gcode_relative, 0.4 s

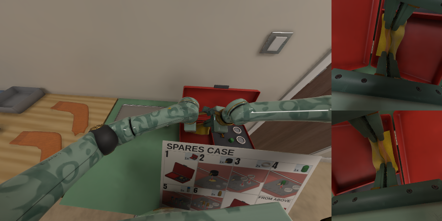R 460 -245 888, 40 18 -90, 91 -17 37, 4. L 469 -174 885, 31 -32 -89, -91 17 -38, 4. Base. Head -5 48. Camera 149 -7 1360, 67 -6 -74, -9 -100 0

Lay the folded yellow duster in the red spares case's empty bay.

T1 G91 G1 X-44.5 Y8.4 Z-30.3 A1.8 B9.4 C0.1 S6.3
T2 G91 G1 X-44.3 Y8.0 Z-30.3 A1.3 B9.4 C0.0 S6.3
